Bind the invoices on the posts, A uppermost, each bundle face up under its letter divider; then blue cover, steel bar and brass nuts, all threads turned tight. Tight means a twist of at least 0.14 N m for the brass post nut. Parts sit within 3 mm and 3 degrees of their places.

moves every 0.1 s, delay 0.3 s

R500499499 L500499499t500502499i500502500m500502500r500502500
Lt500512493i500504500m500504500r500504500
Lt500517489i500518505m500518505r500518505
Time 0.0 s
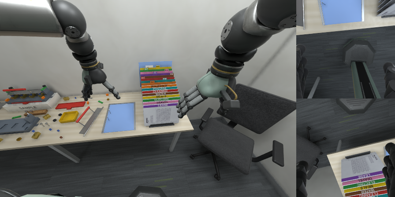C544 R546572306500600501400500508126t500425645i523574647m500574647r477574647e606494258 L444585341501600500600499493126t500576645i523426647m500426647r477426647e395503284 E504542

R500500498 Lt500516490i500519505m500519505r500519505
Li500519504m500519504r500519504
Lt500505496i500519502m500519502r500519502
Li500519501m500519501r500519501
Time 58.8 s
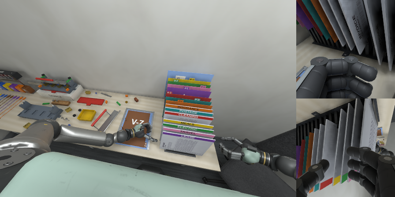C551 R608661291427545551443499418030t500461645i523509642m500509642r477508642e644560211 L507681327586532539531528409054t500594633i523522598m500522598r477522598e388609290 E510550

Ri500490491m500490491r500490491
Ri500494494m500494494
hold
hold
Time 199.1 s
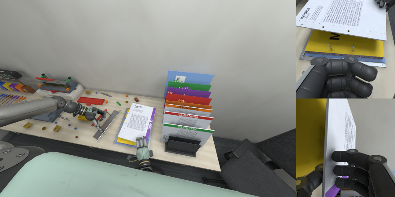C551 R487677307482518597495402517000t500475644i523489629m500489627r477489625e558640195 L426666337577563502490515402055t500594633i523522598m500522598r477522598e362571274 E510550

R503498498 L502498498
hold
L502499498
hold
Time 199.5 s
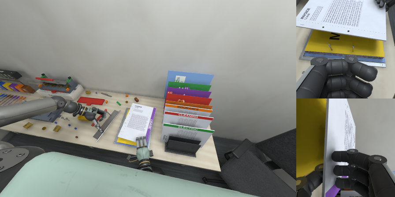C551 R487677307482518597495402517000t500475644i523489629m500489627r477489625e558640195 L426666337577563502490515402055t500594633i523522598m500522598r477522598e362571274 E510550

L501499499
hold
R498501500500499500500
R496503500499497500500
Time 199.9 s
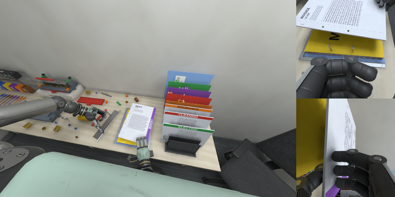C551 R488677307482518597495402517000t500475644i523489629m500489627r477489625e559640194 L426666337577563502490515402055t500594633i523522598m500522598r477522598e362571274 E510550

R492505500497495500500
R490506501496494500500
R491505501496495500500
R493503500497496500500
R496501499
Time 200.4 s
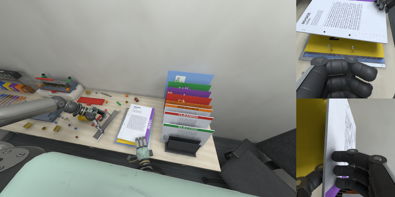C551 R485679307478521595494402520000t500475644i523489629m500489627r477489625e560640195 L426666337577563502490515402055t500594633i523522598m500522598r477522598e362571274 E510550

hold
R501499499
hold
hold
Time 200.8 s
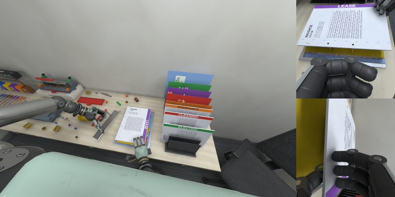C551 R482681307472526593492403525000t500475644i523489630m500489627r477489625e560641197 L426666337577563502490515402055t500594633i523522598m500522598r477522598e362571274 E510550

R501499499500500500500
hold
R501500499501500499500
R501502500501500499500
R501505500
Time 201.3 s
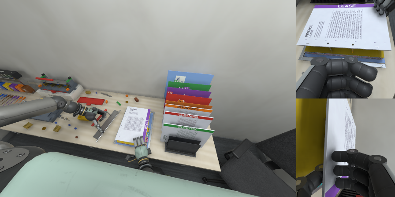C551 R482681308472526592492404525000t500475644i523489630m500489627r477489625e560641197 L426666337577563502490515402055t500594633i523522598m500522598r477522598e362571274 E510550

R501507499
R501506498
R501504499
R501502499
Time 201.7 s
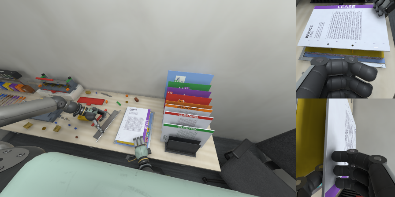C551 R482682308473527592491404525000t500475644i523489629m500489627r477489625e560641198 L426666337577563502490515402055t500594633i523522598m500522598r477522598e362571274 E510550

hold
hold
hold
R501502499500500500500
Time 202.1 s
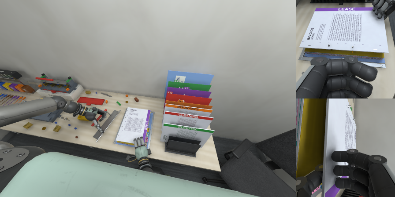C551 R482685308473527592491404525000t500475644i523489629m500489627r477489625e560641198 L426666337577563502490515402055t500594633i523522598m500522598r477522598e362571274 E510550

R501506499499500501500
R501508500498500501500
R501507500498500500500
R501504499
hold
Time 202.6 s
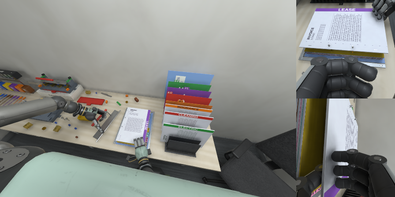C551 R482686308472528592491404526000t500475644i523489629m500489627r477489625e559641198 L426666337577563502490515402055t500594633i523522598m500522598r477522598e362571274 E510550

hold
R501502499500500500500t500525489i500497497m500498499r500498501
Rt500509497i500499499m500499500r500499500
Rt500499500i500499500m500499500r500500499
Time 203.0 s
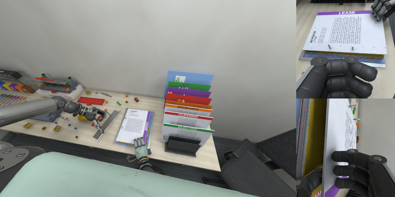C551 R482688308472530591491405529000t500475644i523489629m500489627r477489625e559641199 L426666337577563502490515402055t500594633i523522598m500522598r477522598e362571274 E510550

R501502497i500499500m500500499r500500499
R501502494t500499500i500501500m500501500r500501500
R500502489t500499499
R498501482t500497500i500511507m500511508r500511509
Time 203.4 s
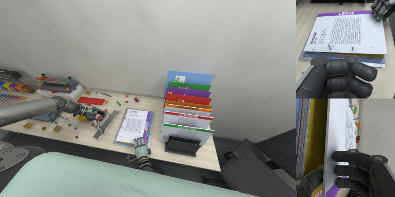C551 R482688308472531591491405530000t500474644i523490630m500490628r477489626e559641199 L426666337577563502490515402055t500594633i523522598m500522598r477522598e362571274 E510550

R498499475t500496500i500516509m500514509r500514510
R504495473502499498500i500512508m500511508
R512491474504497496500i500505503r500506504
R524486478505493493500e540493492 L502498499
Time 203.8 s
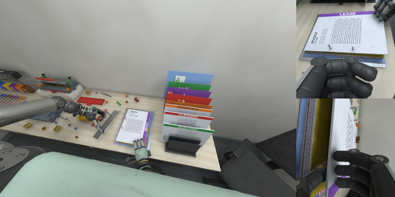C551 R481688304472531591491405530002t500472644i523493631m500492629r477492628e559640196 L426666337577563502490515402055t500594633i523522598m500522598r477522598e362571274 E510550

R536483480506490490500i500503501m500505502r500504503 L506497498500500499500
R544480482508489488500t500501501i500512505m500512506r500511507 L516492495501499498500
R545479482509489487500t500502501i500515506m500515507r500515508 L526486491501497497500
R546481483508489487500t500503501i500514506m500514507r500514507 L535480488502495496500
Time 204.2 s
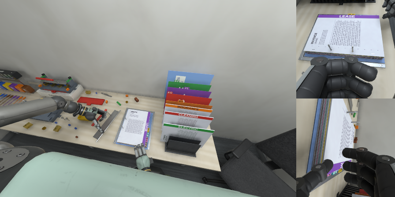C551 R487685294469529591483405525016t500469644i523504639m500503637r477503636e569638191 L427666337578563502490515402055t500594633i523522598m500522598r477522598e362571274 E510550

R548484485508489488500t500503500i500509503m500510504r500510504 L542478487503494495500
R551486488508489488500t500503500i500506502m500506502r500506502 L545480494503494495500
R552489490508490488500t500503500 L543485504503495495500
R552490491508490488500t500502500r500502501 L541492518503496495500
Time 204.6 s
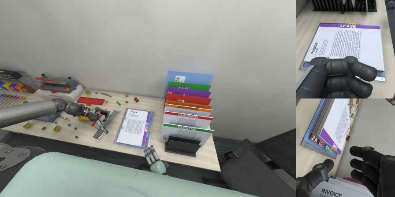C551 R505676286459526588462408509029t500471645i523518645m500517644r477517644e596628189 L437660334580560506495516401055t500594633i523522598m500522598r477522598e360568271 E510550

R552490491508490488500m500501500 L539497529502496496500e512520525
R553491491508490488500 L539500535502496497500e516523529
R553491491508490489500 L538500537503496497500e518524528
R553490490508489488500 L537502536502496496500
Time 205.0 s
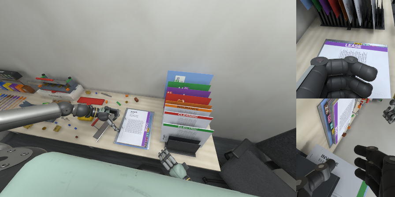C551 R527671281450524583445417491031t500474645i523523646m500523646r477523646e620611193 L455654336583553515504521402055t500594633i523522598m500522598r477522598e360570273 E510550

R552490490508489488500 L536501537502496497500
R552490490508490488500 L537501536502496497500
R552491491508490488500 L537501537502496497500
R552492495508490488500 L537501537503496497500
